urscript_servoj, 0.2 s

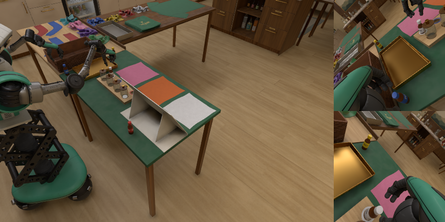R joints 79 3 -50 57 39 -74 20, 679 28 961, -1 0 -100, 94 35 -1, 37, tips 14 21 125, 24 73 125, 6 73 125, -10 40 66, -21 39 60. L joints 15 62 8 142 56 -95 41, 404 271 992, 0 1 -100, -100 0 0, 41, tips 15 -19 124, 21 -75 125, 4 -75 125, -12 -76 122, -27 -78 110. Torso joints 232. Base. Camera 67 -1270 1792, 49 53 -69, 75 -67 2
servoj([1.3704, 0.0481, -0.8741, 0.9970, 0.6749, -1.2868, 0.3453]) # right
rq_move(157) # right
set_thumb([0.014, 0.021, 0.125]) # right
set_index([0.024, 0.073, 0.125]) # right
set_middle([0.006, 0.073, 0.125]) # right
set_ring([-0.010, 0.040, 0.066]) # right
set_little([-0.021, 0.039, 0.060]) # right
servoj([0.2576, 1.0853, 0.1440, 2.4800, 0.9741, -1.6561, 0.7119]) # left
rq_move(145) # left
set_thumb([0.015, -0.019, 0.124]) # left
set_index([0.021, -0.075, 0.125]) # left
set_middle([0.004, -0.075, 0.125]) # left
set_ring([-0.012, -0.076, 0.122]) # left
set_little([-0.027, -0.078, 0.110]) # left
set_torso([0.232])
set_base([0.000, 0.000, 0.0000])

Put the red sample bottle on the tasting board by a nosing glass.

servoj([1.3432, 0.1378, -0.8538, 1.1976, 0.6631, -1.4041, 0.4290]) # right
rq_move(158) # right
set_thumb([0.015, 0.021, 0.125]) # right
servoj([0.2627, 1.0867, 0.1386, 2.4812, 0.9737, -1.6573, 0.7152]) # left
rq_move(144) # left
set_thumb([0.015, -0.018, 0.124]) # left
set_index([0.021, -0.074, 0.125]) # left
